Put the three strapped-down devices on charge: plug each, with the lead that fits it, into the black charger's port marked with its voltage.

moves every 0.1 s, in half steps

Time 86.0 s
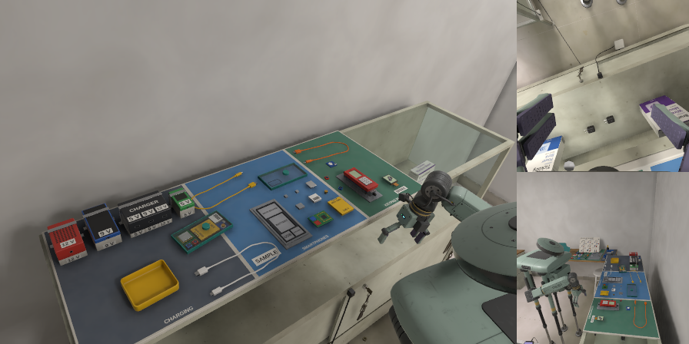C537 R624716447487599508404490475120e697685387

hold
R500494500
R500480500e500482500
R500468500e500466500
R500464500e500460500
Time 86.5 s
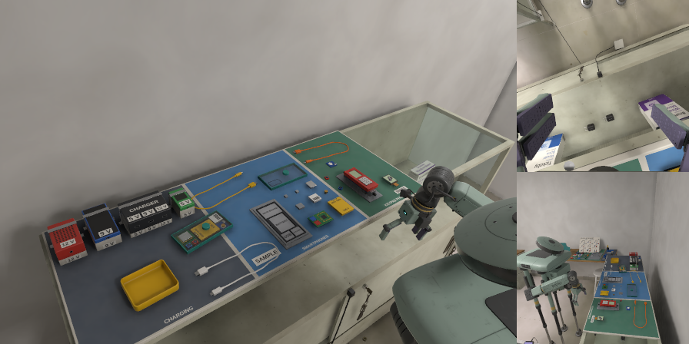C537 R624711447487599508404490475120e697682387

R500476500e500474500
hold
hold
hold
hold
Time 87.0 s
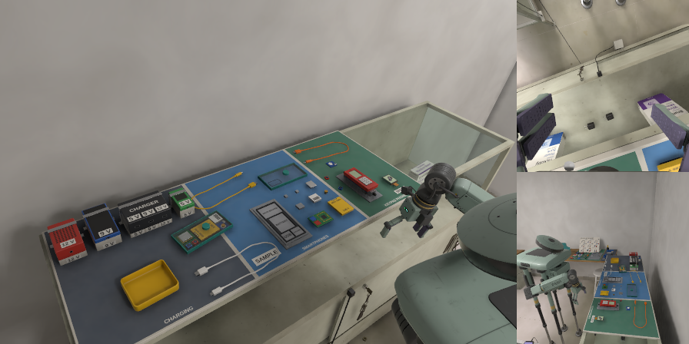C537 R624709447487599508404490475120e697678387

R462488475494506519496
R422476450487510539493
R396466432479514550500
R390458429476516552492
R387446429470518554500
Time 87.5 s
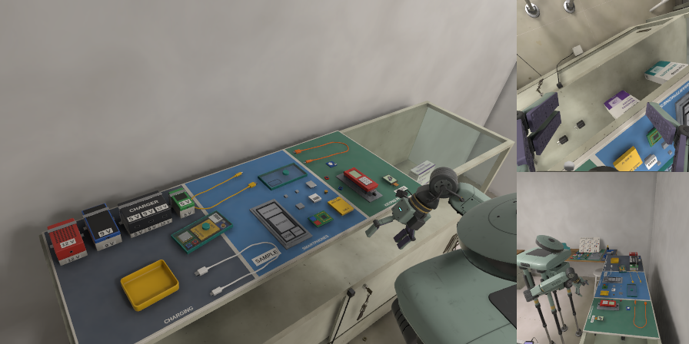C537 R603702434455589498411455489109e698683387

R386436427466518555496
R391430431460518554500
R396426435458518551496
R399420440452520550500
R399414442446520549495
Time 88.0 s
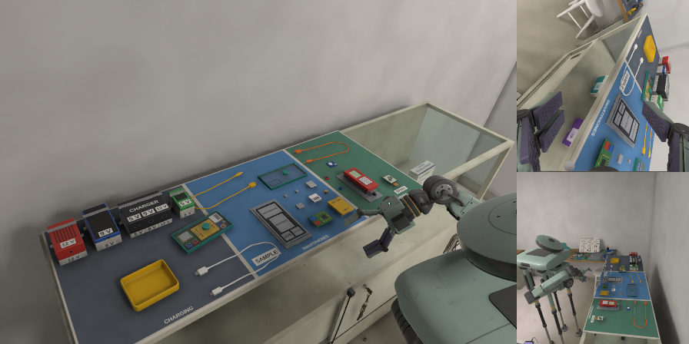C537 R576683418420558482440424525102e698686391

R404414453441520545500
R410416461436518541496
R414422471433516537500
R415426478427516533496
R413436486426516527500
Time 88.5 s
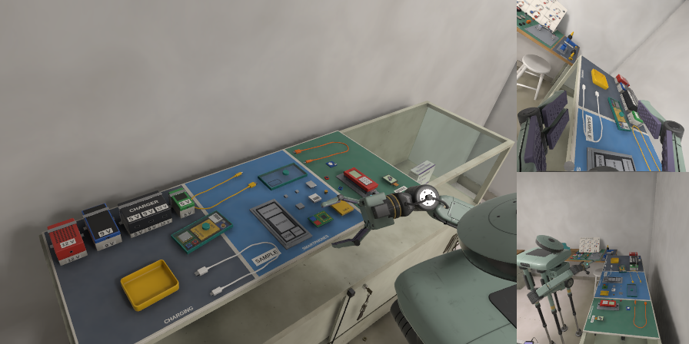C537 R553663410405517475470439573092e695683400

R414446493426516521495
R413464499427514516500
R414478503431514510496
R414494503439516505500
R414506503446516497496
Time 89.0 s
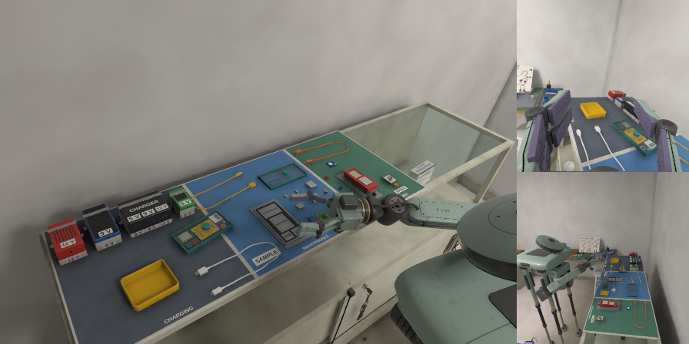C537 R531656410401495485486488598084e683674418

R414520501455518493500
R417528501463520490496
R427534498473524487500
R437536499483526483496e426416504
R448534503492526479500e430424499
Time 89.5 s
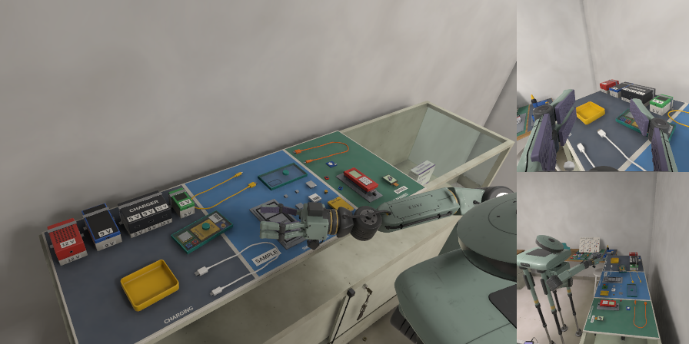C537 R512664410400504504505514599074e663657428

R460532509500528476496e431456518
R477532516508528470500e438482530
R494532519513528463496e445492530
R518524524520528456500e461492518
R540522528522524449496e471494511
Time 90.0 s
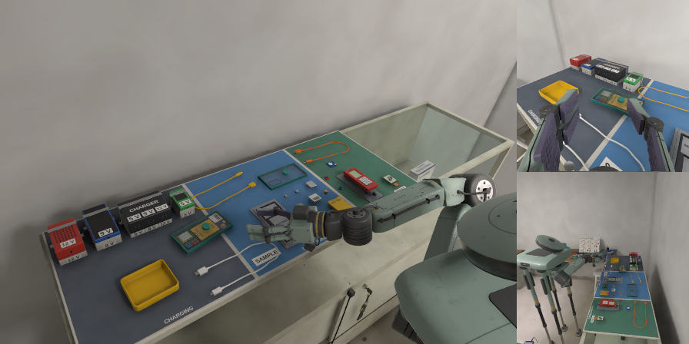C537 R511671415410532530531498595066e649651433

R559518527522518445500e484502512
R572512522520510446496e487514519
R590506511518504443500e483530532
R603500502514496441496e473540542
R607498491511490443500e464546546
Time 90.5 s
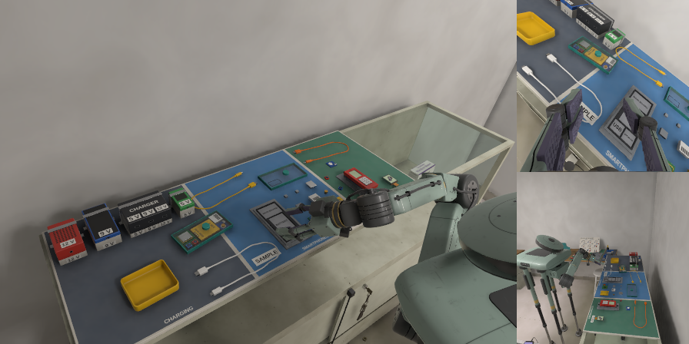C537 R533673418436565540525468591056e645657440

R610494485507484445496e478528528
R610490477505480449500e497510507
R612486471504476450496e511498495
R610486465502474454500e514496492
R609482460499472458496e535486477
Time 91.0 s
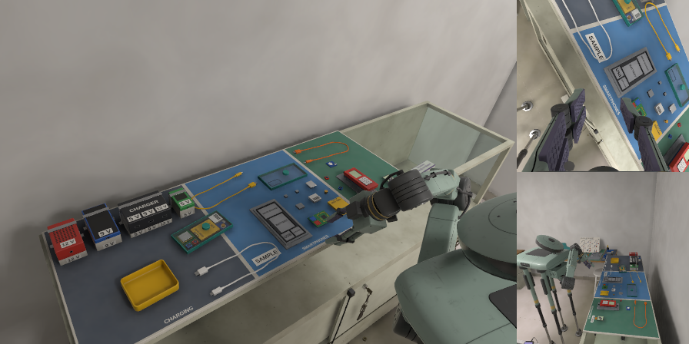C537 R561670410460586532489461591048e644661443

R600482457499470464500e551482465
R593482457497470468500e551482461
R559488472498480480500e530490476
hold
hold
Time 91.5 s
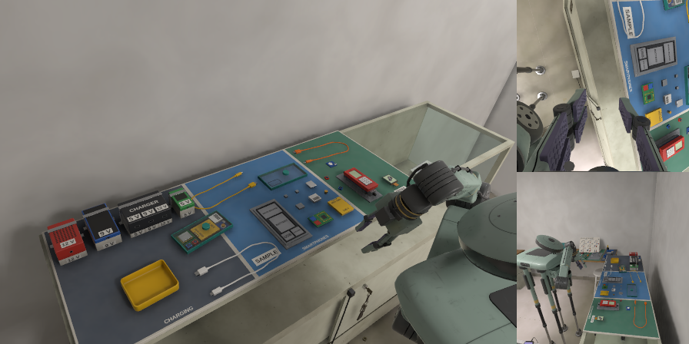C537 R577667403472592525466466588045e653658437

hold
hold
hold
R500500500 B500501501
B502505503
B504511507
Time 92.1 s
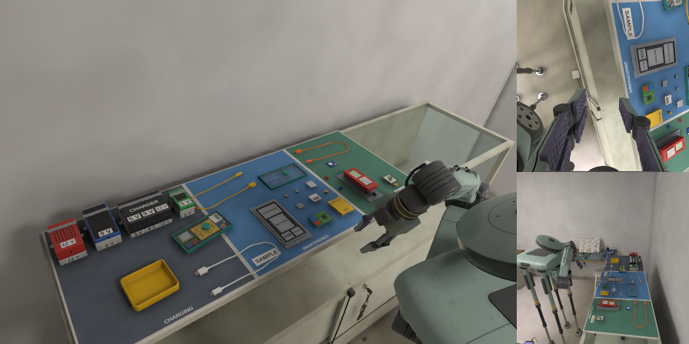C537 R575667403471592525466466588045e652658437

R497500500499500498500 B507518511
B509525515
B512531518
B513536521
B514539523
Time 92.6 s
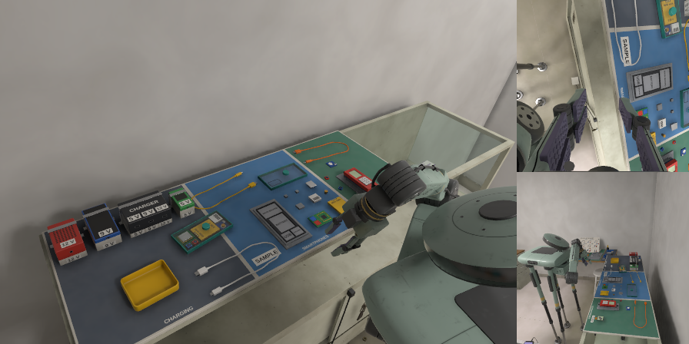C537 R554667399471593523461467586045e631658437

B515541525
B516543526
B515543526
B515543526
B515541525
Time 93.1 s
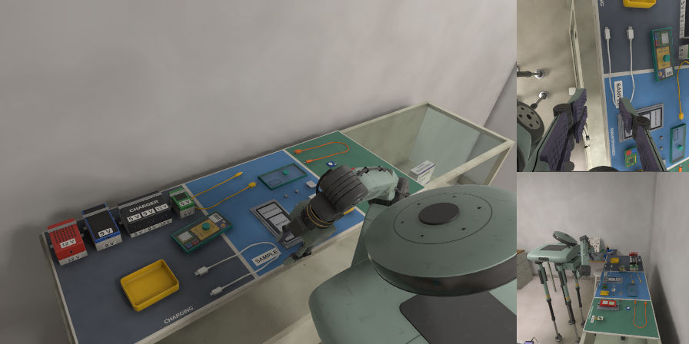C537 R524667390469593520453466582045e597658436

B515540524
B513537522
B512533520
B510526516
B508520512
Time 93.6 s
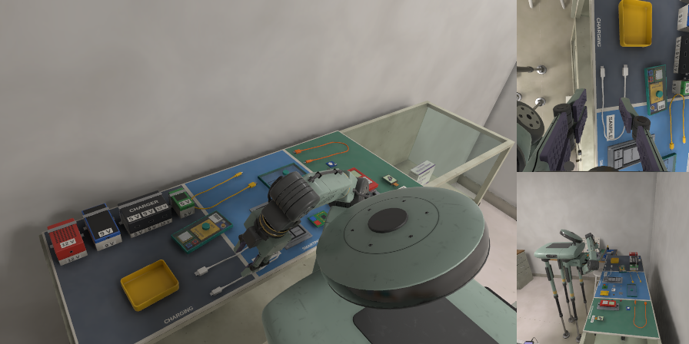C537 R501667382468593518447467578045e569658433

B505514509
B503508505
hold
hold
R501500502
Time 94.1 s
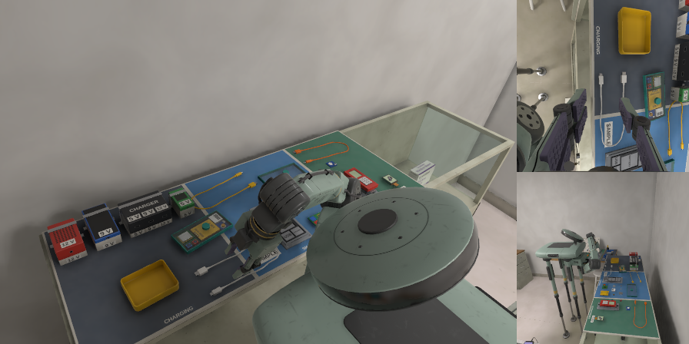C537 R497667381467593517447467578045e563658432

hold
hold
R488530514496500491495
R474562526490500480490
R465580533484500472500
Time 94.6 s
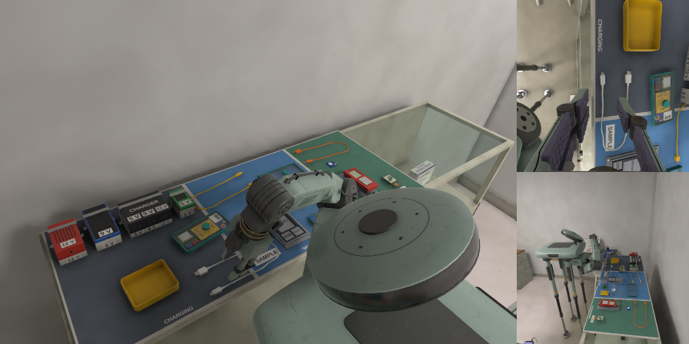C537 R494675384476596513444475579036e561661434

R466576532483502470493
R473564527486502471500
R479552522487500475500
R486534515491500484500e486510508
R491520509496500491500
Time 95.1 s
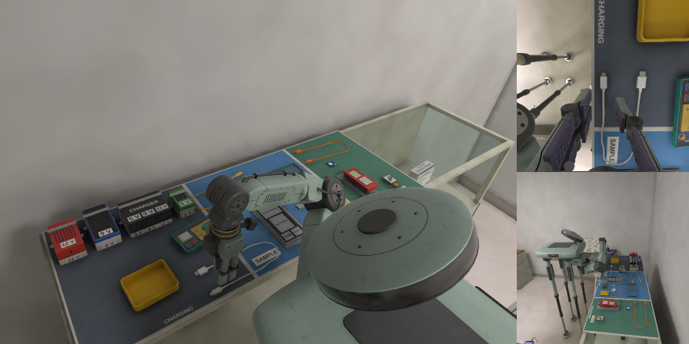C537 R488689390497600502441497581032e555667439

R495508504499500496500
hold
hold
R501500502500500500500
hold
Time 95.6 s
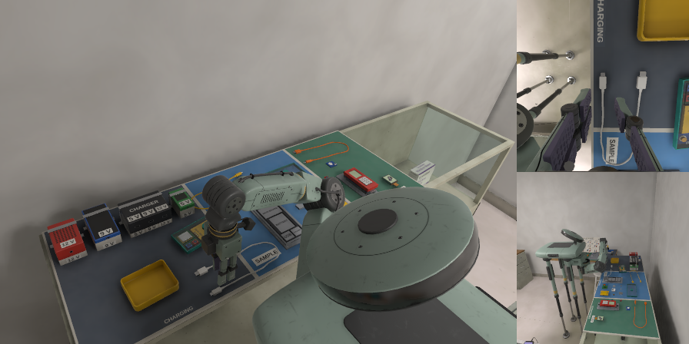C537 R488689390498600501441498581032e554666439

hold
R499534498499502498496
R497566500498502497500
R498572501
R498554501
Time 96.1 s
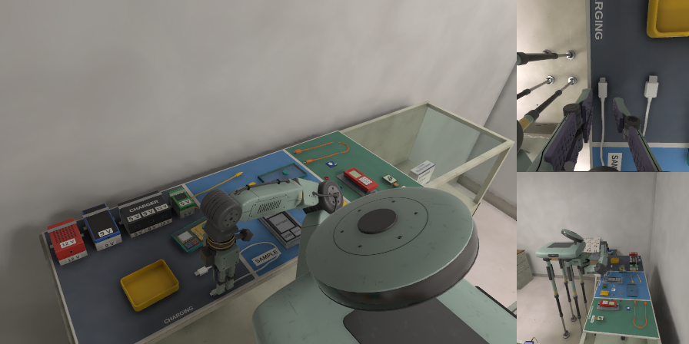C537 R487701390500600500442500581028e554672441

R499536498e506516505
R500526500e507510503
R500516500e506506501
R500510500
hold
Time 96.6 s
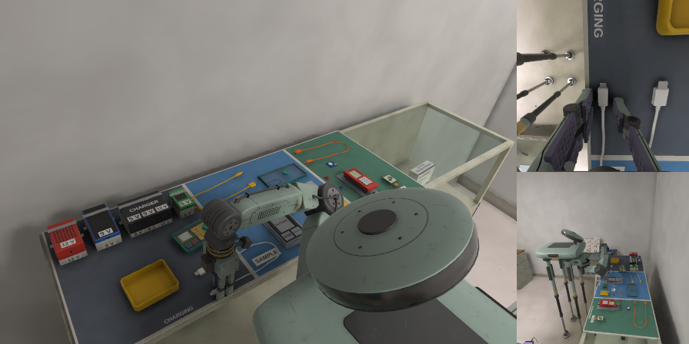C537 R487706390500600500442500581028e555674442

hold
R500500500500500500472
hold
hold
hold
hold
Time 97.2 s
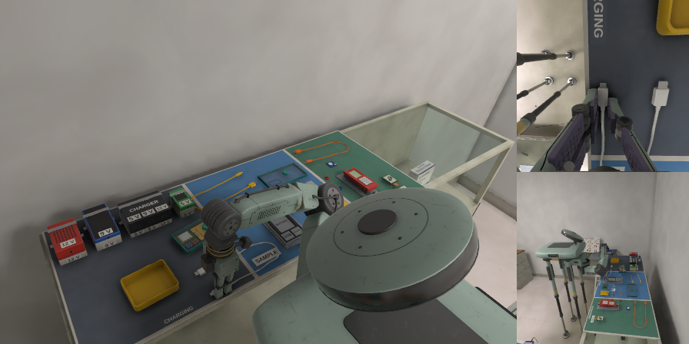C537 R487706390500600500442500581013e555674442

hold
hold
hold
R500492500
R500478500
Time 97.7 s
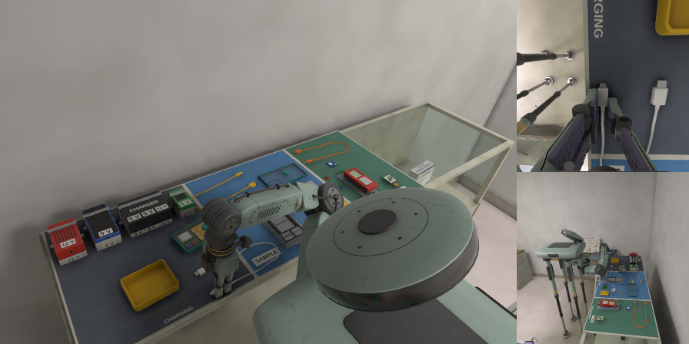C537 R487705390500600500442500581012e555674442

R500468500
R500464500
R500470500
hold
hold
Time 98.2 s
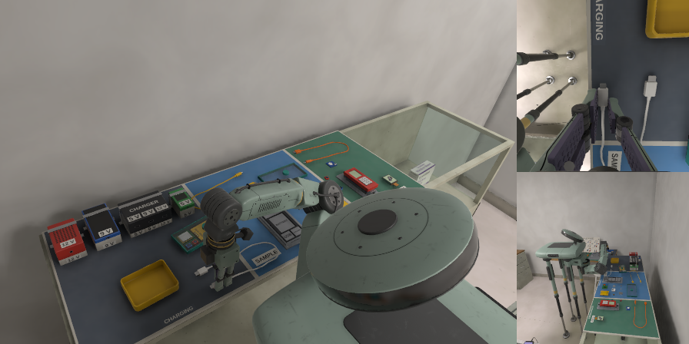C537 R487699390500600500442500581013e554671441

R500500500
hold
R488494494499508506500
R465482483502524516500
R440468469503542528500e501444474
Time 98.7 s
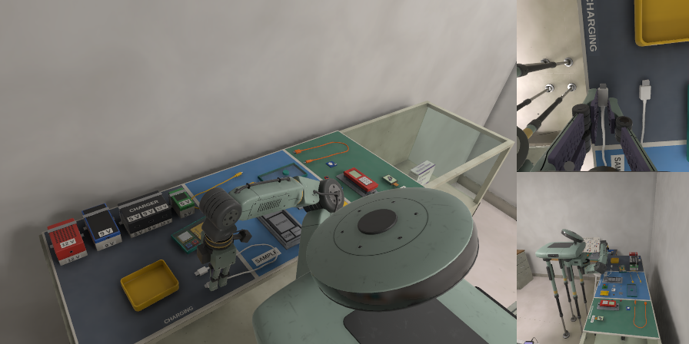C537 R483696388493600501451496587012e554669440

R421458459501556539500e490440473
R407452456496564545500e456468490
R401452458488568545500e425494505
R398454468483570545500e414504508
R399458480478570541500e415510505
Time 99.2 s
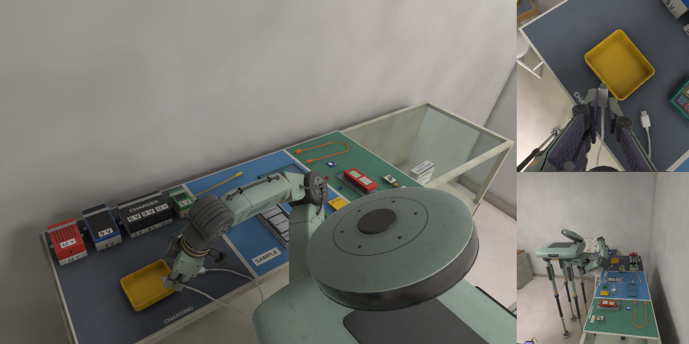C537 R459685379461592508510495599012e541660437

R398464495472570533500e415514502
R396476516469568522500e423514499
R397488538470564510500e421522500
R402504556471556494500e428520496
R412522569475544479500
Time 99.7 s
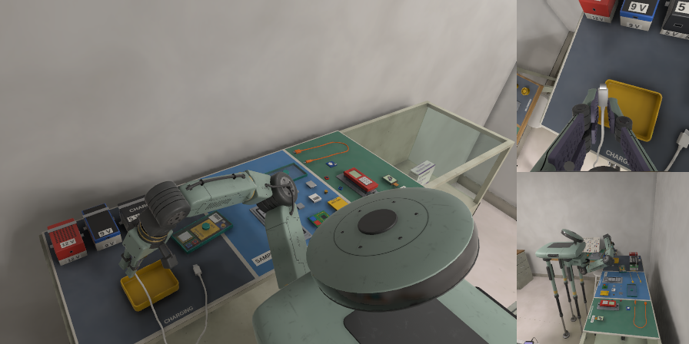C537 R433681387459591509560520577012e520664436

R422532579479536468500
R429538583485528462500
R433544585486524456500
R442546579489520461500e423508469
R450544571494516467500e437500467
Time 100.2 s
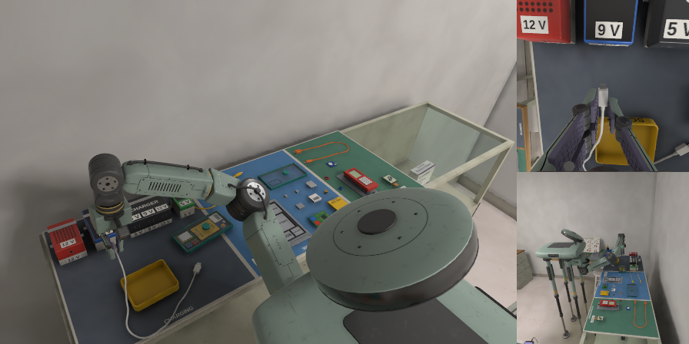C537 R416691407493600501580505560012e502666431

R463538554498510480500e455502476
R476530535499504491500e475508489
R488522521500502497500
R494514512
R496508505
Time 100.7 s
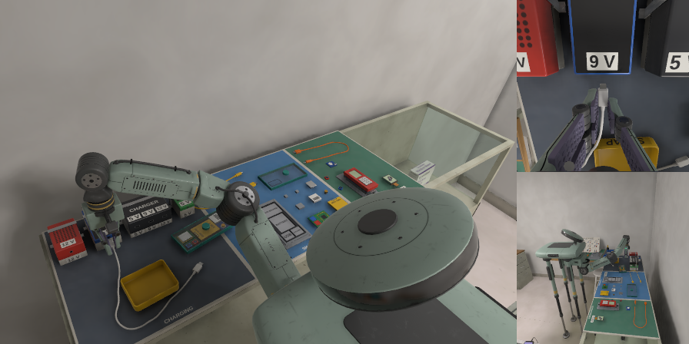C537 R412697414500600500582500557012e495667427

hold
hold
hold
hold
R500500503500498500500
R496500505
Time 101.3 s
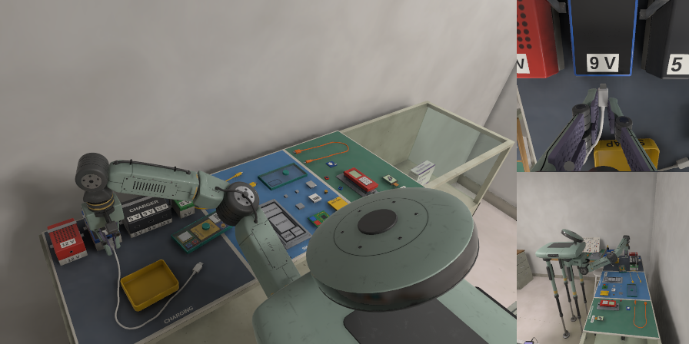C537 R411697414500600500582500557012e495668428

R493500507500498500500
R493502507
R493502510
R494500512
R492500513
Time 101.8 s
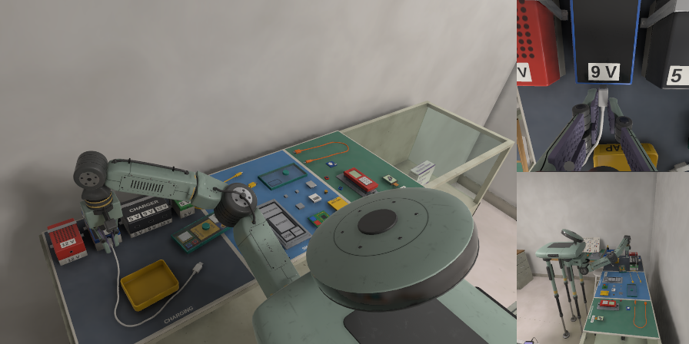C537 R410697416500600500581500558012e494668427

R491500514504500502500
R491500514
R491500514
hold
hold
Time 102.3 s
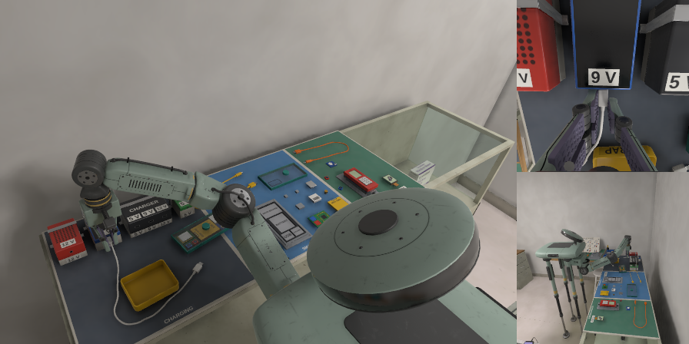C537 R409697417500600500581500559012e493669426

R500500503501502502500
R503498498
R505498496500502500500
hold
R503498498
hold
R503498498500500500510
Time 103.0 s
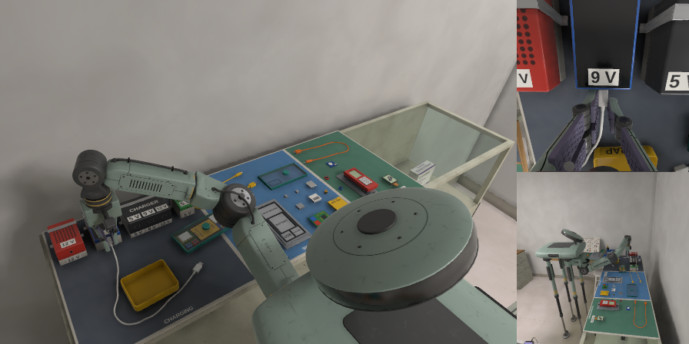C537 R409697417500600500582500558012e493669427

hold
hold
hold
R502496499
R502476496
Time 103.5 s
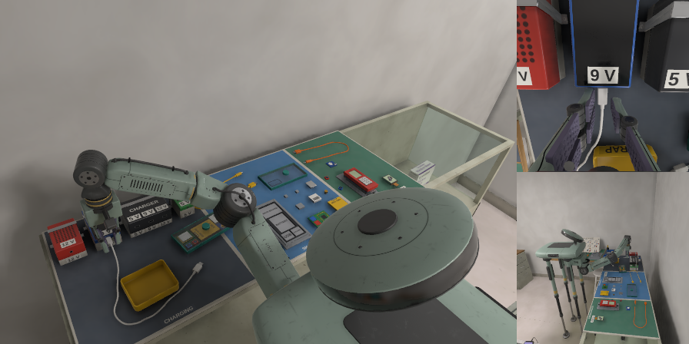C537 R410697417500600500582500558022e493668427

R510452493500504503504e507472490
R534446485507514520500
R565452480514528537509
R590464477516538550500e648486561
R594472474514540554500e644510556
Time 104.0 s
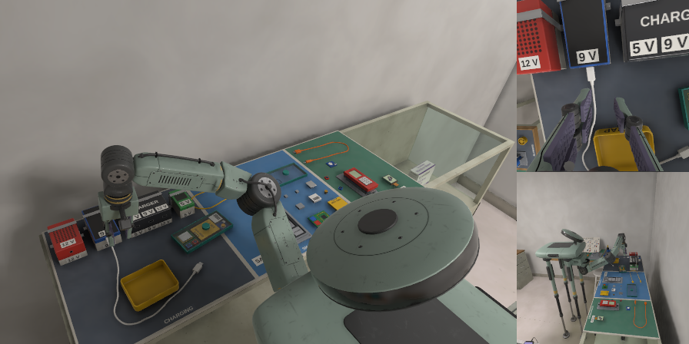C537 R421686413479597510589515544031e513662433

R596482472506542550503e636520545
R600486472500542544504
R605492471493540535500
R605496468489540525500
R604502469485540516500
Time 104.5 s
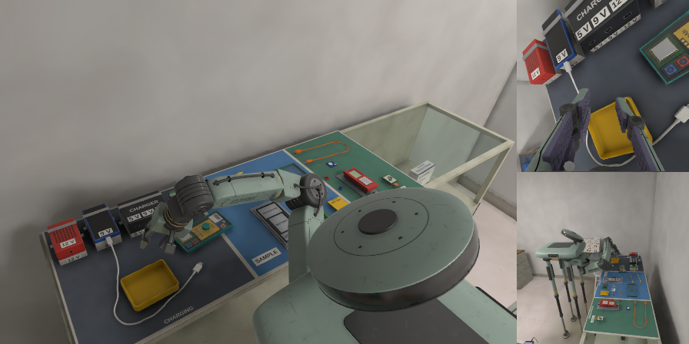C537 R447682405452584524588547512035e543665439

R602506470481540511500
R602508470479538508500e579504490
R602508470480538507500e578502485
R592506473484534505500
R574506479485528503500
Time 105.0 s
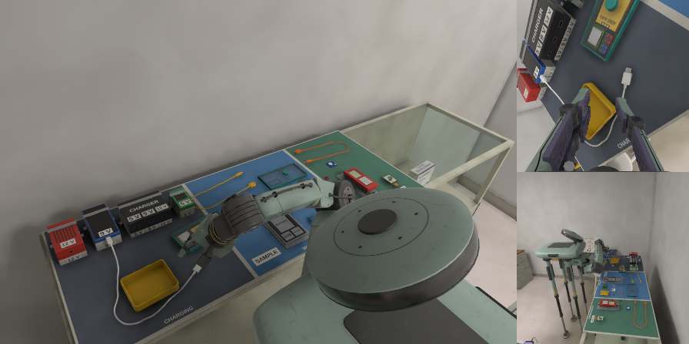C537 R472684397453584528581554476035e563667437

R548504488490518503500
R531504492493512500500
R516502495
R508500497497504500500
hold
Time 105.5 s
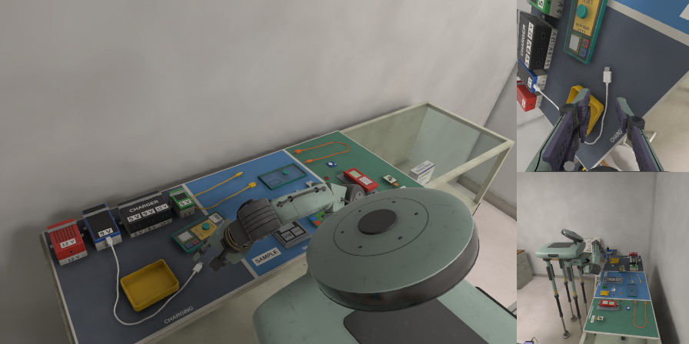C537 R479684395454584528577553465035e569667435

hold
hold
R492512506495500489500
R482524513488500477497
R471538521479498464497
